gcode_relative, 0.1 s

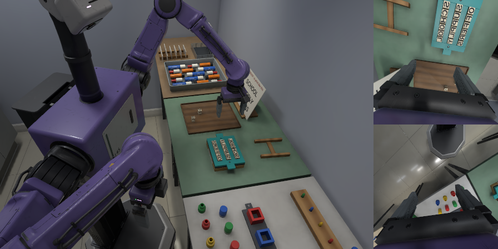R 298 -199 236, 0 0 -100, 0 100 0, 94. L 453 332 155, 0 0 -100, -91 -41 0, 94. Base. Camera 462 -475 819, -18 71 -69, 97 25 1

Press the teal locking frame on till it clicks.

T2 G91 G1 X-0.4 Y0.6 Z-0.2
